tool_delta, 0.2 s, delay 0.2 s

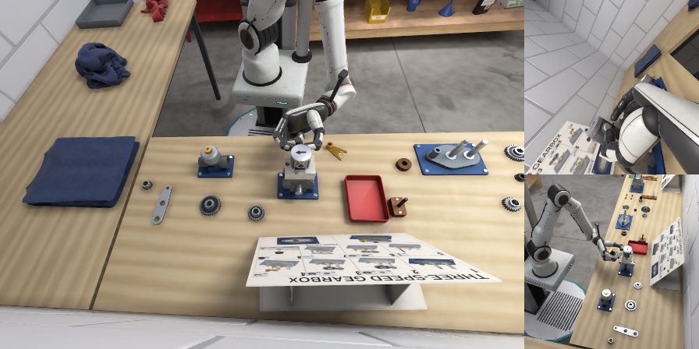R 56 562 384, -9 0 -100, -100 1 9, 9, tips 24 45 154, 25 88 157, 9 62 101, -14 58 91, -31 57 81. Camera 721, -7 87 49, 100 8 0

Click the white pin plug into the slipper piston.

R517502436500500500499t500499500i500500500m500500504r500499503l501500502
